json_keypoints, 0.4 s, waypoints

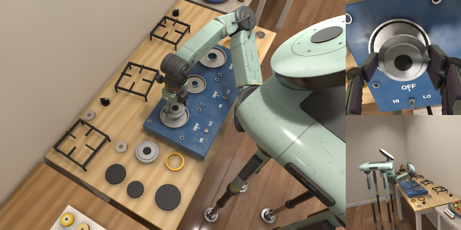R 458 169 118, 0 -1 -100, 14 -99 1, 75. Base. Camera 59 518 983, 38 -32 -87, -65 -76 0
{"arm": {"points": [458.0, 170.3, 238.0, 451.5, 215.6, 117.4, 465.1, 122.0, 118.5]}, "base": [0.0, 0.0, 0.000]}

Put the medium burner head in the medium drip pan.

{"arm": {"points": [455.4, 176.4, 233.5, 449.0, 220.0, 113.1, 462.0, 131.0, 113.8]}, "base": [0.3, 0.0, 0.000]}
